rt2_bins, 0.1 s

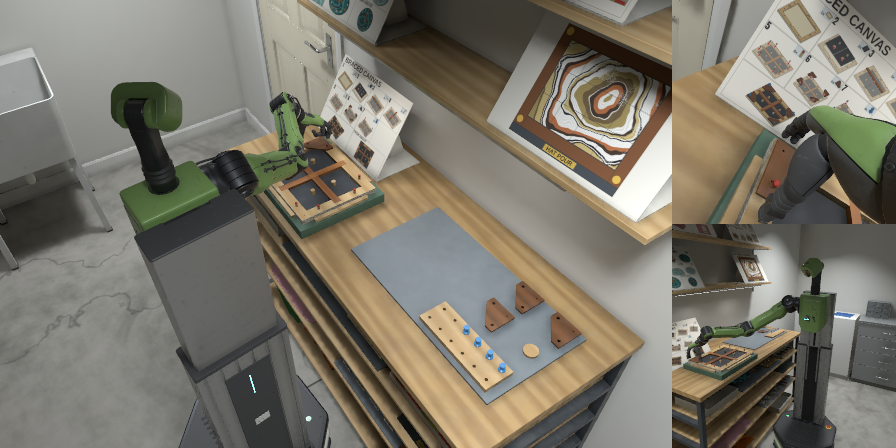R 484 -658 74, -2 -2 -100, -10 -100 2, 94, tips 15 -8 124, 24 101 125, 7 101 125, -10 40 65. Base. Camera -984 221 1294, 60 -39 -70, -59 -81 -6

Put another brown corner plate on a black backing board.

0 128 128 130 128 128 128 8 128 128 128 128 128 128 128 128 128 128 128 128 128 128 128
